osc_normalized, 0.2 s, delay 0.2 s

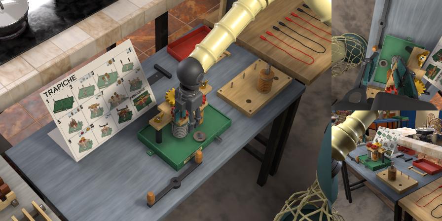R 601 274 192, 1 1 -100, 99 -14 0, 52. Base. Camera 43 1128 1407, 40 -52 -75, -80 -60 0

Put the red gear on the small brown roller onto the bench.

[0.105, -0.273, 0.039, 0.000, 0.000, 0.000, 0.08, 0.000, 0.000, 0.000]
